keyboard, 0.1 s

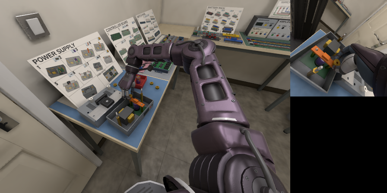R -76 396 391, 0 100 -1, -51 0 -86, 16, tips 13 25 104, 21 53 105, 6 54 105, -9 36 47, -18 35 43. Base. Head -31 46. Camera 483, 0 72 70, 100 0 0

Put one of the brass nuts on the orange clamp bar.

> x15
